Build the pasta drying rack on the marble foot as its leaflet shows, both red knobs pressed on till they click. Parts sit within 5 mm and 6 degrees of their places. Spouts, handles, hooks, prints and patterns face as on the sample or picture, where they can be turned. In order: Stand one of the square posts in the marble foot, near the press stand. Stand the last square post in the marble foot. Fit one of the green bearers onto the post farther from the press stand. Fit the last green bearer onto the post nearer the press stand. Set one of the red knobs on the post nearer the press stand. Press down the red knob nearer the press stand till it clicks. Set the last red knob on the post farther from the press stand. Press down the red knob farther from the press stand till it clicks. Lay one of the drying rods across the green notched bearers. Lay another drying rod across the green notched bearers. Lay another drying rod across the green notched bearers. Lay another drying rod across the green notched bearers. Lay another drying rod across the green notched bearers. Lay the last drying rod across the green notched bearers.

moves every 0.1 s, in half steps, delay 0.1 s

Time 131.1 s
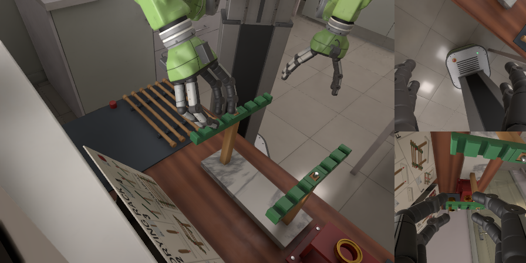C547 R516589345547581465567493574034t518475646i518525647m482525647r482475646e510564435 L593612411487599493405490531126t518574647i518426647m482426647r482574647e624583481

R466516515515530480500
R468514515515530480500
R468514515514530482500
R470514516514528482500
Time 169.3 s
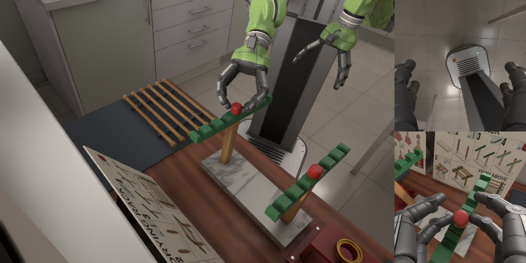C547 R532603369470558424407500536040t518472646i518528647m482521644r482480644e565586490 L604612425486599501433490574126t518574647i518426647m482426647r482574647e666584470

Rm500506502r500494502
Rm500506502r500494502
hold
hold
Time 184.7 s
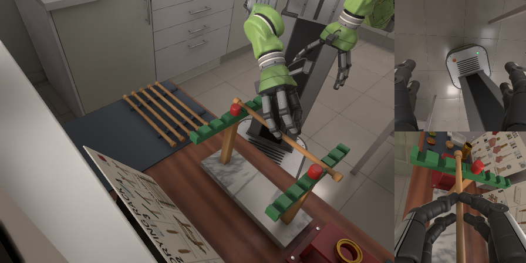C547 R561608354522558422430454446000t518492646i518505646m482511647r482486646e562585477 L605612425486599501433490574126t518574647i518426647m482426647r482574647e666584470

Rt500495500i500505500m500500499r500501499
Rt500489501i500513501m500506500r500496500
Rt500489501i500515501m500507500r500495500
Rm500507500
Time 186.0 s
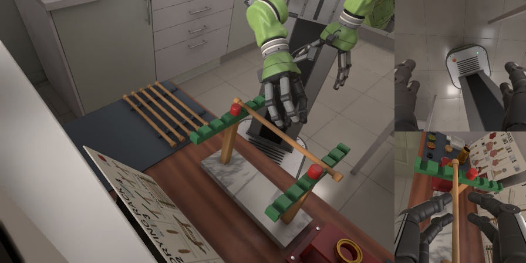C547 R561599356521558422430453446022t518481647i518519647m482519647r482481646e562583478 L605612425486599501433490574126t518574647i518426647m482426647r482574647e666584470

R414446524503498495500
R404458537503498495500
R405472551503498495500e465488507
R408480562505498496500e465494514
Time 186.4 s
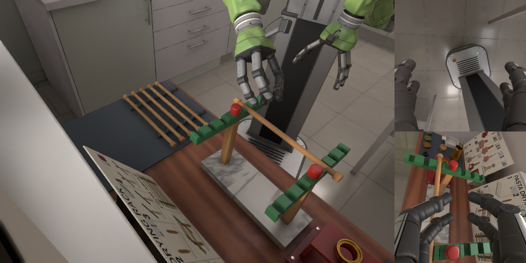C547 R543589362524559423429457445022t518481647i518519647m482519647r482481646e556578477 L604612425486599501433490574126t518574647i518426647m482426647r482574647e666584470

R417488570505498496500
R424498578503498495500
R429508584503498495500
R434516587505498496500
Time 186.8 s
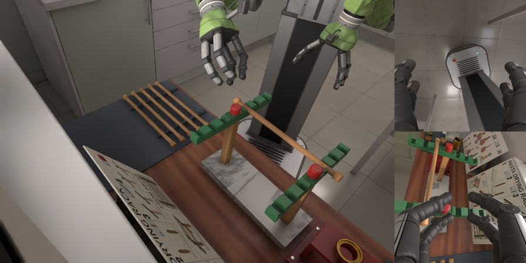C547 R525587377528560425428461443022t518481647i518519647m482519647r482481646e550578482 L604612425486599501433490574126t518574647i518426647m482426647r482574647e666584470

R441524590505498496500
R448530589505496496500
R452538591506496495500
R456546590505498493500
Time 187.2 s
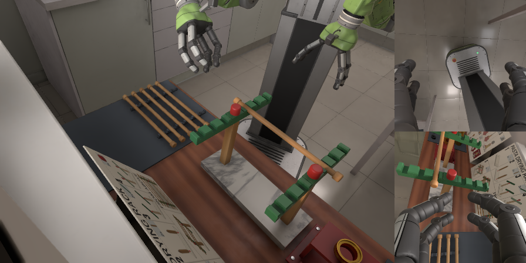C547 R512593396531561427428465440022t518481647i518519647m482519647r482481646e548578490 L604612425486599501433490574126t518574647i518426647m482426647r482574647e666584470

R464554590503498495500
R469560587503498498500
R473566585
R476572580
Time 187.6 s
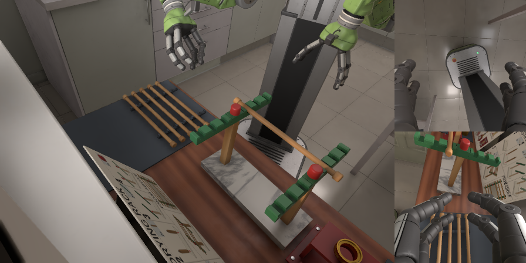C547 R504604415533562429428468439022t518481647i518519647m482519647r482481646e548581497 L604612425486599501433490574126t518574647i518426647m482426647r482574647e666584470

R481578573502500499500
R483586566
R487592558
R491598547
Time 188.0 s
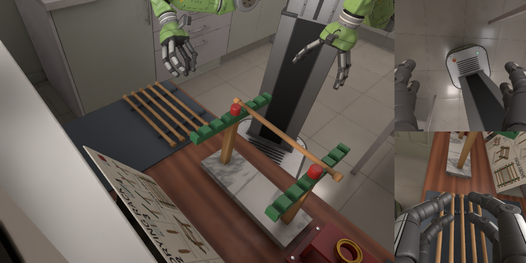C547 R500622430534562429428469439022t518481647i518519647m482519647r482481646e550585502 L604612425486599501433490574126t518574647i518426647m482426647r482574647e666584470

R496594534
R497586522
R499568511
R501550504
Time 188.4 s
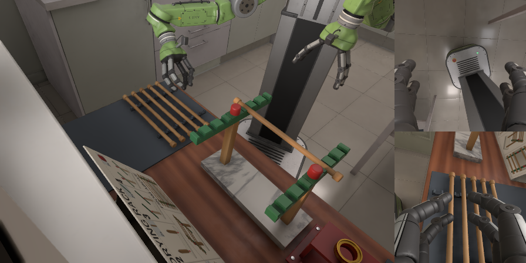C547 R499641437534562429428469438022t518481647i518519647m482519647r482481646e550591504 L604612425486599501433490574126t518574647i518426647m482426647r482574647e666584470

R501530502
hold
hold
R503498500
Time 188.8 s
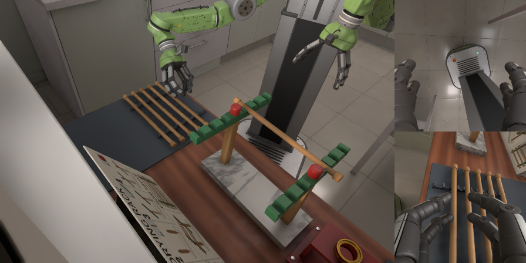C547 R498647437534562429428469438022t518481647i518519647m482519647r482481646e550594504 L604612425486599501433490574126t518574647i518426647m482426647r482574647e666584470

hold
hold
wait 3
R503510500
R504524502
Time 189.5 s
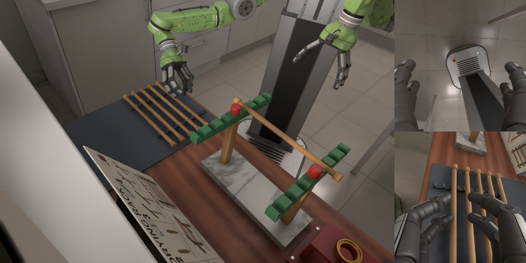C547 R499647437534562429428469438022t518481647i518519647m482519647r482481646e550594504 L604612425486599501433490574126t518574647i518426647m482426647r482574647e666584470

R504534502
R501534502
R501530502
R501524502
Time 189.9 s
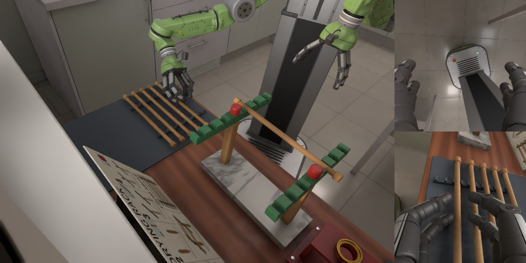C547 R499654437534562429428469438022t518481647i518519647m482519647r482481646e549596504 L604612425486599501433490574126t518574647i518426647m482426647r482574647e666584470

R501514502501500502500
hold
hold
hold
Rt500503500i500497500m500497500r500501501
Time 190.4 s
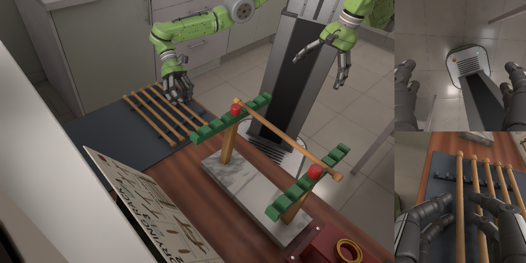C547 R499657437534563430428469438022t518481647i518519647m482519647r482482646e549596503 L604612425486599501433490574126t518574647i518426647m482426647r482574647e666584470

Rt500505500i500495500m500495500r500504501
Rt500505500i500495500m500495500
Rt500505500i500495500m500495500r500505500
Rt500505500i500495500m500495500r500506500
Rt500505500i500495500m500495500r500506500
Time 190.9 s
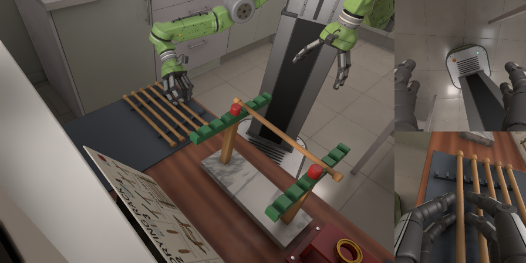C547 R499657437534563430428469438011t518487647i518514647m482514647r482486647e549597503 L604612425486599501433490574126t518574647i518426647m482426647r482574647e666584470

Rt500505500i500495500m500500499r500500499
Rt500505500i500495500m500500499r500500499
Rt500504500i500494500
Rt500502499i500496498m500492498r500509498
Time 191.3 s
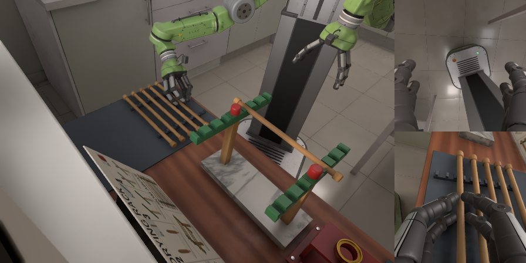C547 R499657437534563430428469438000t518493647i518508647m482514647r482487647e549597503 L604612425486599501433490574126t518574647i518426647m482426647r482574647e666584470

Rt500505496i500490494m500486495r500515495
Rt500502498i500497497m500492498r500508498
Rm500493498r500507497
R501496502
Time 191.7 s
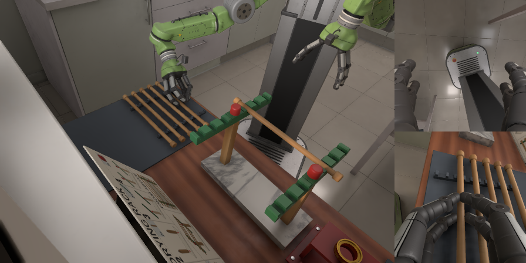C547 R499657437534563430428469438000t518494646i518506646m482512647r482488647e549597503 L604612425486599501433490574126t518574647i518426647m482426647r482574647e666584470

R501484502
R502470499
R500448497
R496428495
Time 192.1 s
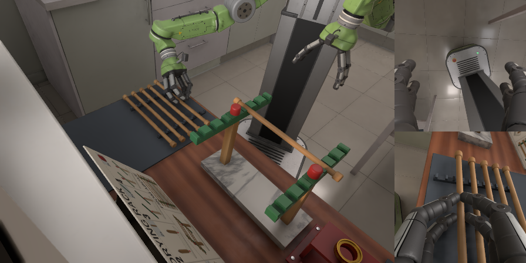C547 R499654437533563430428469438000t518494646i518507646m482513647r482488647e549596504 L604612425486599501433490574126t518574647i518426647m482426647r482574647e666584470

R491410489503500500500
R484400480504500502500
R478398469504498502500
R475402459504498502500
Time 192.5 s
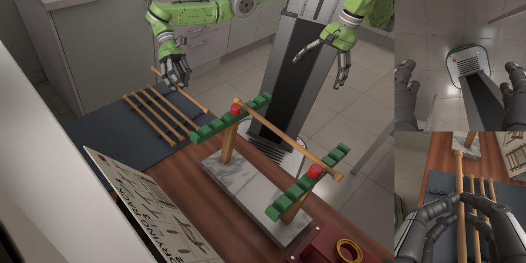C547 R497636434532564431428469438000t518494646i518507646m482513647r482488647e549590503 L604612425486599501433490574126t518574647i518426647m482426647r482574647e666584470

R472408448505500503500
R472414438504502505500
R476422430504502505500
R480426422501500504500
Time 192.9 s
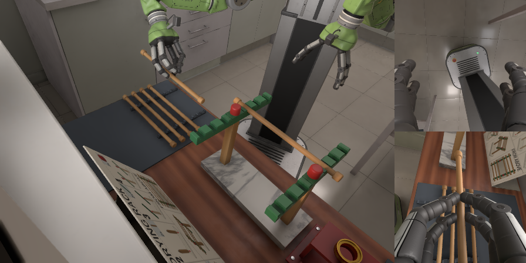C547 R491617424531567433429470437000t518494646i518507646m482513647r482488647e541582497 L604612425486599501433490574126t518574647i518426647m482426647r482574647e666584470

R486434414501500504500e463474453
R494442408499502506500
R504452405499502506500
R512458402497502505500
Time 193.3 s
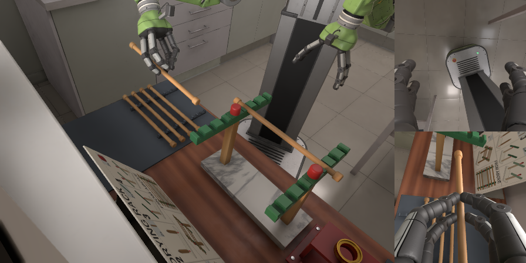C547 R487603405529569434429469437000t518494646i518507646m482513647r482488647e533576487 L604612425486599501433490574126t518574647i518426647m482426647r482574647e666584470

R522466402497502505500
R529474401495502507500
R538480402494502505500
R543486403494502505500
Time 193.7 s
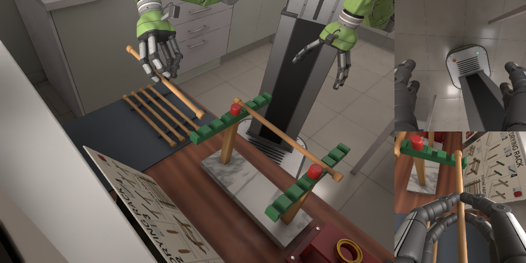C547 R490596387526569433430466437000t518494646i518507646m482513647r482488647e531571476 L604612425486599500433490574126t518574647i518426647m482426647r482574647e666584470

R551490406494502505500
R557496407491502505500
R562500411490500503500
R566504415490500503500
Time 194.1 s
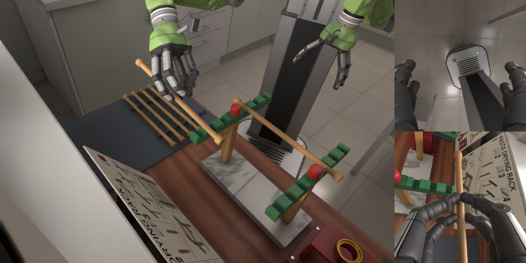C547 R501593363524567429430461440000t518494646i518507646m482513647r482488647e533569466 L604612425486599501433490574126t518574647i518426647m482426647r482574647e666584470

R570508420490500503500
R572512423488500501500
R574516426490500500500
R577520430490500500500
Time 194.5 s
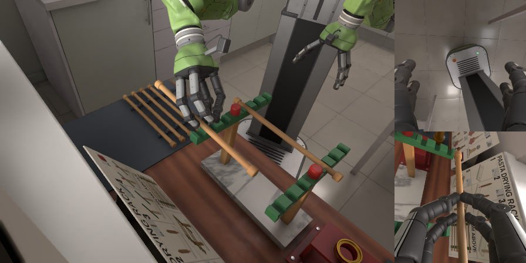C547 R515594345523562425431456442000t518494646i518507646m482513647r482488647e539569457 L604612425486599501433490574126t518574647i518426647m482426647r482574647e666584470

R570524440
R558530454496502501500
R536532474
R517530492
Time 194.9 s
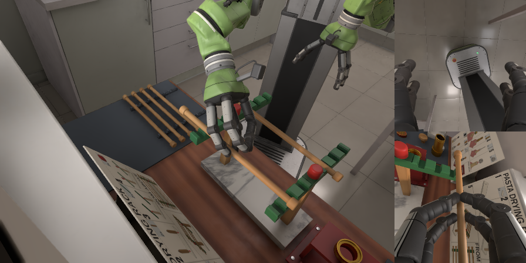C547 R529599331523559423431454444000t518494646i518507646m482513647r482488647e544569451 L605612425486599501433490574126t518574647i518426647m482426647r482574647e666584470

R504518502
hold
hold
hold
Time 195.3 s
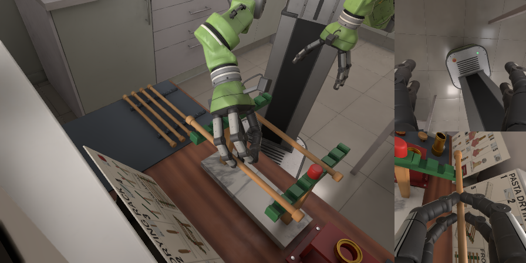C547 R532603330523558422431453445000t518494646i518507646m482513647r482488647e546571450 L604612425486599501433490574126t518574647i518426647m482426647r482574647e666584470

hold
hold
R500498503
R498498504
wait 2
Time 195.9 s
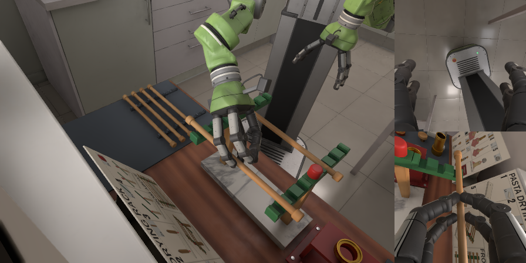C547 R532603330523558422431453445000t518494646i518507646m482513647r482488647e545571450 L605612425486599501433490574126t518574647i518426647m482426647r482574647e666584470

hold
R501504504500502500500
R499508506499504498500
R499514506499506498500
R499518506
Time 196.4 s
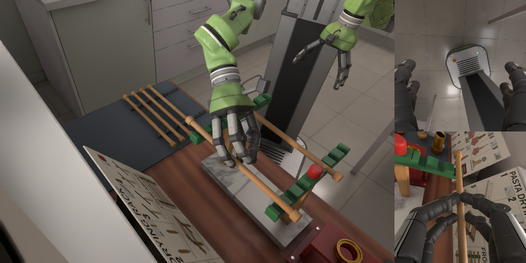C547 R531604330522558422430453446000t518494646i518507646m482513647r482488647e546572451 L604612425486599501433490574126t518574647i518426647m482426647r482574647e666584470

R501516504
R500512503
hold
hold
